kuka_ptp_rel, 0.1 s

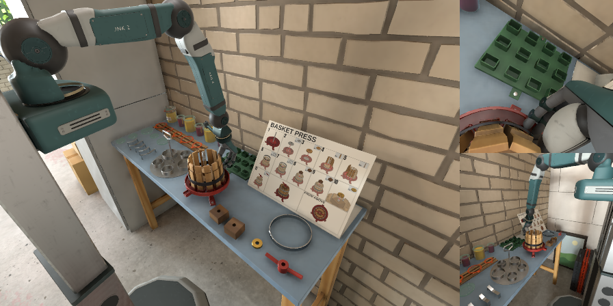R joints 15 80 88 3 10, 505 -98 917, -42 22 -88, 80 -36 -47, 7, tips 15 35 124, 24 57 126, 6 57 125. Torso joints 988. Base. Camera -130 -664 1535, 65 53 -55, 59 -80 -7

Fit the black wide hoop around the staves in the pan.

PTP_REL {A1 0.00, A2 -0.40, A3 0.30, A4 0.11, A5 0.00}
GRIP(8.5)
